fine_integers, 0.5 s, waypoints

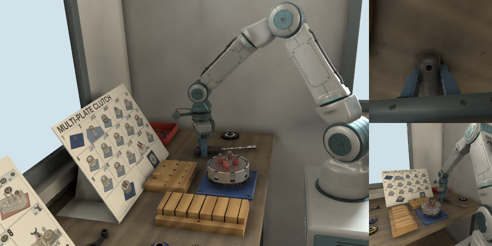R 518 -118 834, -1 0 -100, 40 -92 0, 32. Base. Camera 230 1056 1402, 27 -90 -35, -96 -26 -6
51808,-11802,83424,-30712,-6464,82,3179,0,0,0

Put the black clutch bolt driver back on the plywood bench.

51812,-11800,83434,-30713,-6463,82,5180,-11,4,3
